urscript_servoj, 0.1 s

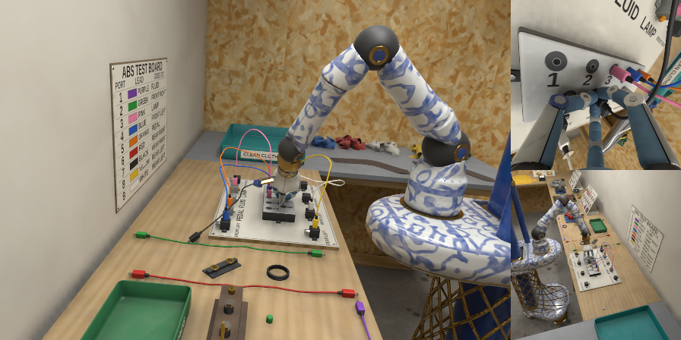R joints -22 43 -30 120 -39 27 136, 448 -173 59, -1 -59 -80, -18 -79 59, 5, tips 0 -5 143, 12 4 145, -13 6 146. Torso joints 597. Base. Camera 534 955 516, 1 -95 -31, -100 -4 8
servoj([-0.3773, 0.7468, -0.5201, 2.0909, -0.6879, 0.4686, 2.3660])
rq_move(246)
set_thumb([0.000, -0.005, 0.143])
set_index([0.012, 0.004, 0.145])
set_middle([-0.013, 0.006, 0.146])
set_torso([0.597])
set_base([0.000, 0.000, 0.0000])

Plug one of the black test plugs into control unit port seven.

servoj([-0.3766, 0.7498, -0.5204, 2.0894, -0.6882, 0.4668, 2.3669])
rq_move(237)
set_thumb([0.000, -0.008, 0.143])
set_index([0.014, 0.006, 0.145])
set_middle([-0.015, 0.008, 0.146])
